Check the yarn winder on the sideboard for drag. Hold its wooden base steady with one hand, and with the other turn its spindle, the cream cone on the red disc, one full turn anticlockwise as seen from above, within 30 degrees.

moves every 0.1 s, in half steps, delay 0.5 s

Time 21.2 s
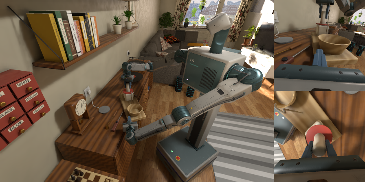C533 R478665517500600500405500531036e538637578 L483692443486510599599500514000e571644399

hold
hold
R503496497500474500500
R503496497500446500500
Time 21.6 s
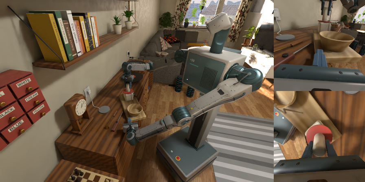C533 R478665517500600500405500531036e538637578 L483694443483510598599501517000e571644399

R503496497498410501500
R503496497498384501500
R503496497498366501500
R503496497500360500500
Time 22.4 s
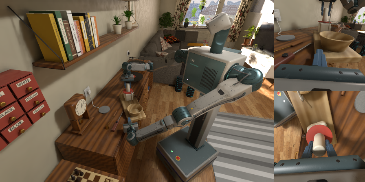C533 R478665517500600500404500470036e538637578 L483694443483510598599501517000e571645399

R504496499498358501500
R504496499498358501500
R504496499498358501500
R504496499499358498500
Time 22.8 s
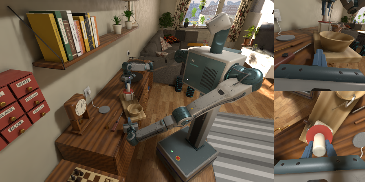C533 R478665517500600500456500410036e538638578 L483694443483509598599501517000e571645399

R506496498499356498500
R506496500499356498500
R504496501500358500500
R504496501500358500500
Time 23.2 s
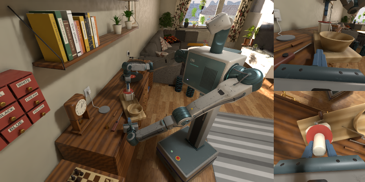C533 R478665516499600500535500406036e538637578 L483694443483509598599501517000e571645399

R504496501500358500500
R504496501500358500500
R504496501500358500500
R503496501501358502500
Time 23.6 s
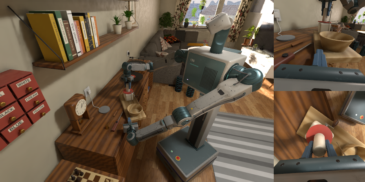C533 R478665516500600499593500462036e539637578 L483694443483509598599501517000e571644399

R503496501501358502500
R503496501501358502500
R502496499501358502500
R502496499500358500500
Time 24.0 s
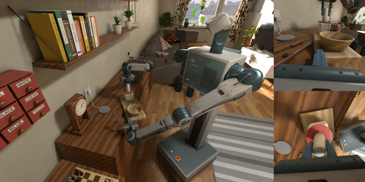C533 R478665516500600499591500541036e538637578 L483694443483509598599501517000e571645399

R502496499498358501500
R502496499498362501500
R502496499498384501500
R502496499498412501511
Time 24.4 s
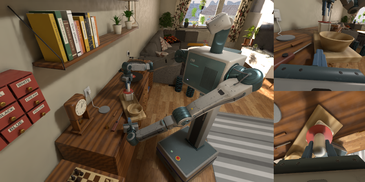C533 R478665516500600500532500595036e538638578 L483694443483510598599501517000e571645399

R501496497500448500500
hold
hold
hold
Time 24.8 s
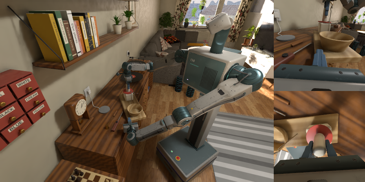C533 R478665517500600500455500589036e539637578 L483694443483510598599501517000e571644399

hold
R500498500500504500500
R501498502500522500500
R502498499500548500500
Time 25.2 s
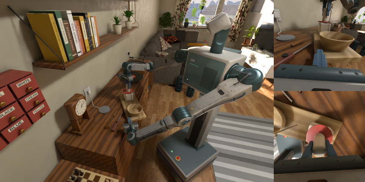C533 R478665517500600500436500577047e538638578 L483694443483510598599501517000e571645399

R502498499500582500500
R502498499500606500500
R502498499500622500500
R502498499500624500500
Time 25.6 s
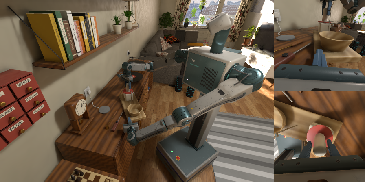C533 R478665516500600500438500579047e538638578 L483694443483510598599501517000e571644399

R502498499500606500500
R500498500500582500500
R500498500500548500500
R500498500500524500500
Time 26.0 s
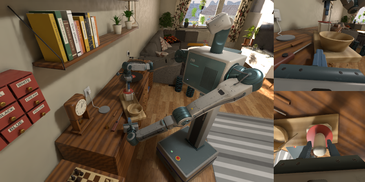C533 R478665516500600500487500599047e538637578 L483694443483510598599501517000e571644399

hold
R502498499500502500460
R502498499500500500460
R502498499500500500460
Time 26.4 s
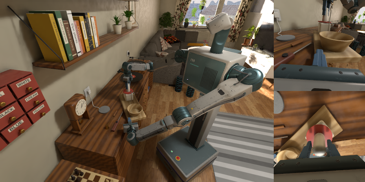C533 R478665516500600500539500592047e538637578 L483694443483510598599501517000e571644399

R502498499500498500462
R502498499500496500500
R502498499500482500500
R502498499500464500500
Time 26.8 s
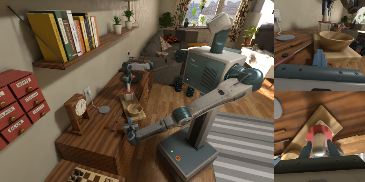C533 R478665516500600500542500591039e538637578 L483694443483510598599501517000e571644399

R502498499500438500500
R502498499500420500500
R502498499500424500500
R502498499500438500500
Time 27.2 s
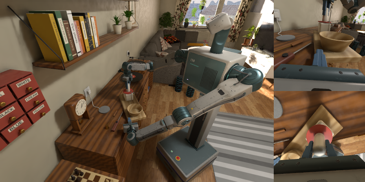C533 R478665516500600500540501592036e538637578 L483694443483510598599501517000e571644399

R502498499500464500500
hold
hold
hold
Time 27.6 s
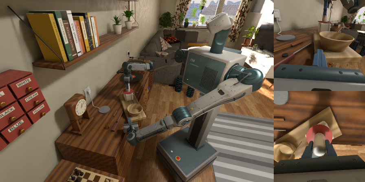C533 R478665517500600499502501600036e538637578 L483694443483510598599501517000e571645399

hold
R501500497 L506506498
Re502504495 L506502498e503496501
Re504500494 L506494498e503490501
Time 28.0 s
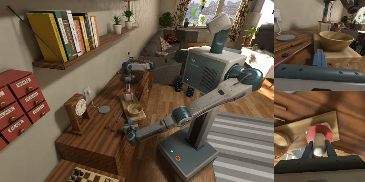C533 R478665517500600500486501599036e538637578 L483694443483510598599501517000e571645399

Re508494493 L506484498e503480501
Re512490492 L504472499e500468500
Re513488489 L504460499e498458501
Re517486488 L504454501e498452501
Re518484485 L504448501e500450500
Re518482485 L504446501e503452501
Re518482485 L504444499e506456504
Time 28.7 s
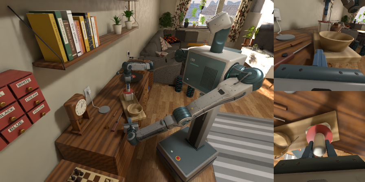C533 R478665517500600500486500599036e539636578 L483693443483511598599500517000e572643399

Re518482485 L504442499e508460506
Re517482483 L504444499e506460506
Re517482483 L504446501e504458505
Re517482483 L504450501e500450500
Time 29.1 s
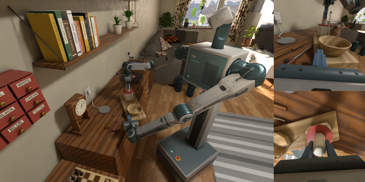C533 R478665517500600500486500599036e542632576 L483686443483511598598500517000e572635399

Re517480483 L504454499e492438494
Re517480483 L504460499e483428487
Re514484485 L503466497e485440488
R501498497e509488488 L504474499e492460494
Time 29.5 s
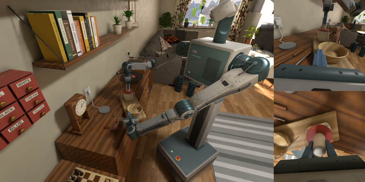C533 R478665517500600500486500599036e545629574 L483677443483511598599500517000e573629400

Re506494492 L504482499e497480499
Le497488499
hold
L504494499500500500500
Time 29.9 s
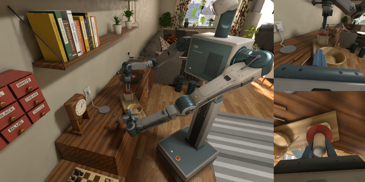C533 R478665517500600500486500599036e548625572 L483670443483511598598500517000e572619399

hold
L504496501
hold
R500498500
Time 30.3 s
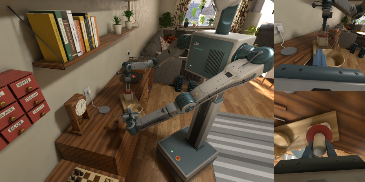C533 R478665517500600500486500599036e548625572 L483668443483511598599500517000e572617399

R494498506500498500500
R487498517
R478498533
R467498552501498502500
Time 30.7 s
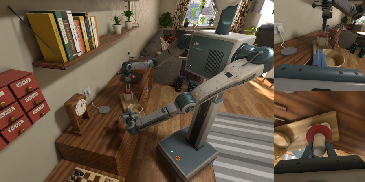C533 R478665517500600500486500599036e548625572 L483667443483511598599500517000e572618399

R465498568
R466498578501498502500 L503496503
R472498584
R478498588
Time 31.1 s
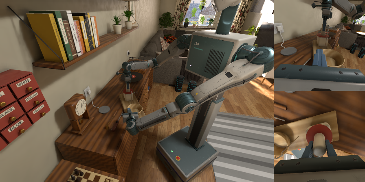C533 R478665517501600500485500599036e548623573 L484667443483511598598500517000e572618399

R485498590503504501500
R490498591 L504496501
R496498584504506501500
R501498576
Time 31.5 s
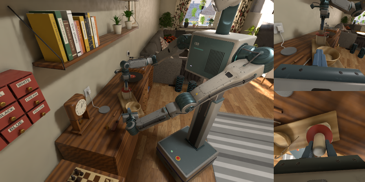C533 R472665527501600499484501599036e547614580 L483667443483511598599500517000e572617399

R506498564504504501500
R507500550504504501500
R508500535
hold
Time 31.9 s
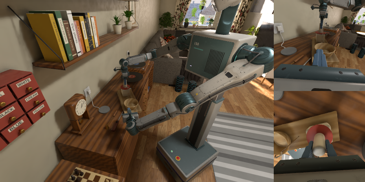C533 R469665540500600498485502599036e547601589 L483667443483511598599500517000e572617399

hold
hold
hold
R504498511506500498535 L511490502502502499500
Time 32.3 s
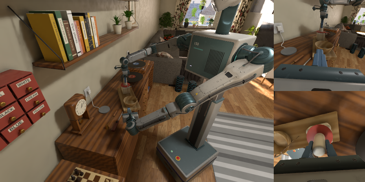C533 R470665549500600497487503599036e547590594 L483667443483511598599500517000e572617399

R504496511 L517484500503506501517
R504478511507500495500 L525478500507510502500
R505454513509500495500 L531472498507514502535
R509422501510496492500 L537468496511516500500
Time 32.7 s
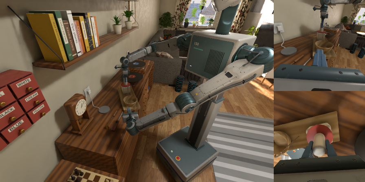C533 R470665549500600497488503599036e547589595 L483668443483511598599500517000e572617399

R516404490512492492500 L539464490511518502540
R539408461513484495500 L541464490513520502540
R560428434515478499500 L541462490514520504538
R579468413510476505500 L540464494513520502500
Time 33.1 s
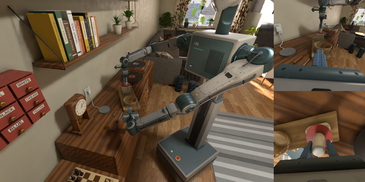C533 R470664551501600499488501599063e546588595 L485666443486509599599500514000e573619399

R586504402503480509500 L538466495511518502500
R582536397495488515500 L535468496511516502500
R574554391487498517500 L532472495509514501500
R564562386483512519500 L526476495507512502500
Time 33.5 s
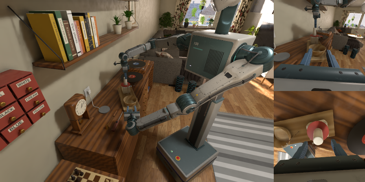C533 R473650548505600506482495598071e543576596 L491661441497503600600500503060e574620399

R555562385481522517500 L522482496504510501500
R548558390480534516500 L514486497504506501500
R544552397482540515500
R541548407481544513500
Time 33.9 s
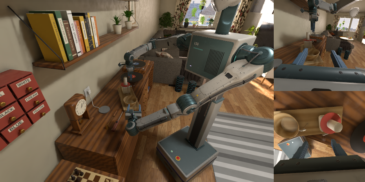C533 R486651531498600508472492596071e547590594 L496656440507496600600501493070e574621399

R538546415483544512500
R536544422482542510500
R535542426482540510500
R533536431484536508500
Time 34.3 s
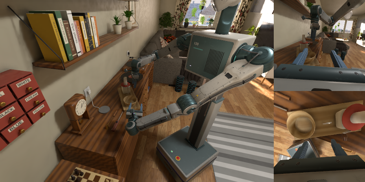C533 R494662513488599499485500599071e558620582 L499653440512493599599502488070e575621399

R529530439486532507500
R524522449487526505500
R520516461491520503500
hold
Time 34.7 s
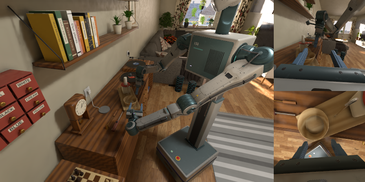C533 R500670498481598492510510599071e571640566 L499653440512492599599502488070e574621399

hold
hold
hold
hold
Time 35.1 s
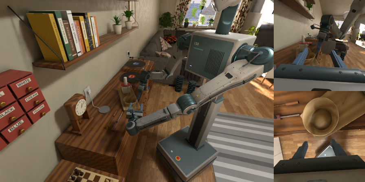C533 R505675488475596488528519594071e582649553 L499653440512492599599502488070e574621399

hold
R501498497
R501500497
hold
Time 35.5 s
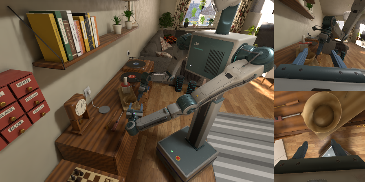C533 R505676486474596488531520593071e584650551 L499653440512492599599502488070e574621399

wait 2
R496508495499510503500
R488522491499518504500
R482538485502528506500
R479546484502534506500
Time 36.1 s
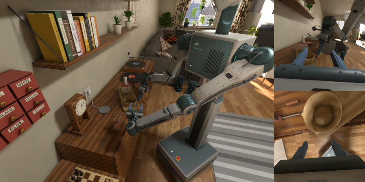C533 R505677486474596488531520593071e584650551 L499653440512492599599502488070e574621399

R479556484504534505500
R477558489504530505500
R476548498504522505500
R473532507501516504500
R471514514
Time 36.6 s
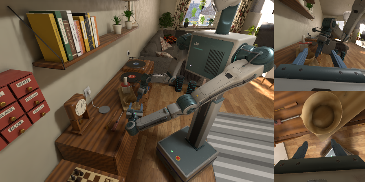C533 R503681485471595491540521589071e587654543 L499653440512492599599502488070e574621399

R466504518501506502500
R460498518501506502500
R451498517501506504500
R436496523503506503500
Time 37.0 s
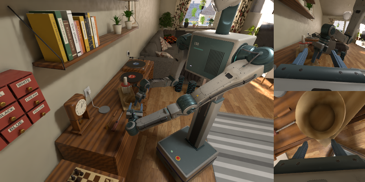C533 R499690483468595498554520582071e589656536 L499653440512492599599502488070e574621399

R425496527503508503500
R420496532503508503500 L503498501
R419496535501508504500
R420494539502508506500
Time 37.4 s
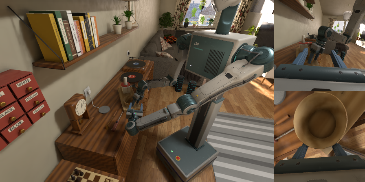C533 R493692486467595499557521580071e583655538 L499653440512492599599502488070e574621399

R421494541504508505500
R420492545504508505500
R423494546503508503500
R428494549501508504500
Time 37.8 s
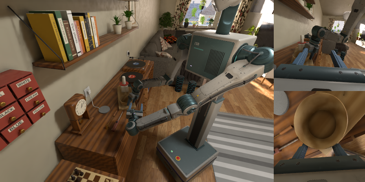C533 R481692490466594502560520577071e573653539 L499653440512492599599502488070e574621399

R431494550501510504500
R440494547503508501500
R447492542503508501500
R461492533503506501500
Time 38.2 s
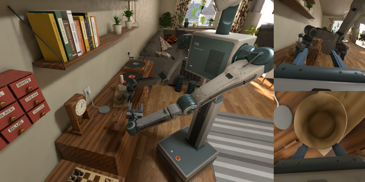C533 R468692496465594504563520575071e563650541 L499653440512492599599502488070e575621399

R471492525
hold
R493492509
R498492505501502504497
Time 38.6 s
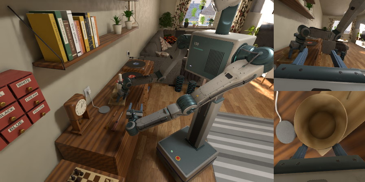C533 R457692503465594506567520571071e555646543 L499653440512492599599502488070e575621399

R499492504501502502496
R499494504501500502508
hold
hold
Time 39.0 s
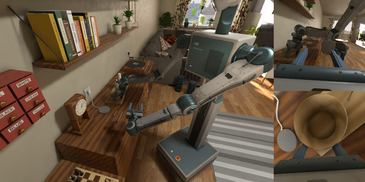C533 R453692507465594507569520570071e553645543 L499653440512492599599502488070e575621399

hold
hold
hold
R501494504
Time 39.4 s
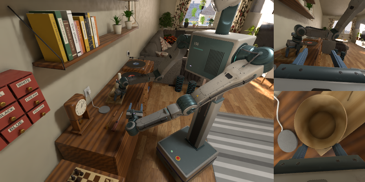C533 R452692507465593508569520570070e553644543 L499653440512492599599502488070e575621399

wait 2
R511482494
R520468484
R531446472
R539432467
R549416472
R561410481 L504496499
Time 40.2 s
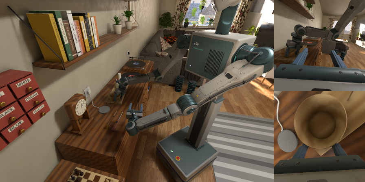C533 R452692507465593507568520570070e553644544 L499653440512492599599502488070e575621399

R571410492502498499500
R576418499504498499500
R573428504504498501500
R567438504504498501500
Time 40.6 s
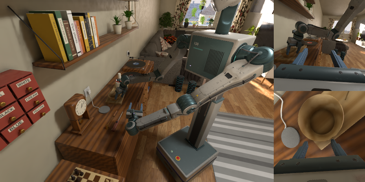C533 R457683503464593508568520570069e554645544 L499653440512492599599502488070e575621399

R554450502504498499500
R541462502504498499500
R526476501
R513488502
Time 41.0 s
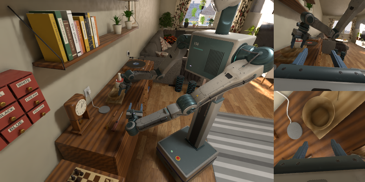C533 R468669501464593508568520571069e557644550 L499653440512492599599502488070e574621399

hold
hold
hold
hold
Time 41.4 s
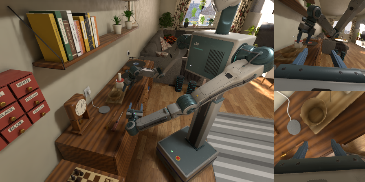C533 R476661502464593510567518572069e558642554 L499653440512492599599502488070e574621399

hold
hold
hold
hold
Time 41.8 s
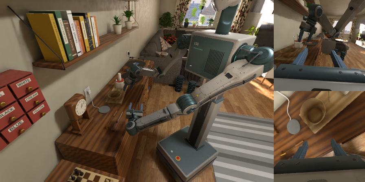C533 R477661502464593510567518572069e558642554 L499653440512492599599502488070e574621399

hold
hold
hold
hold
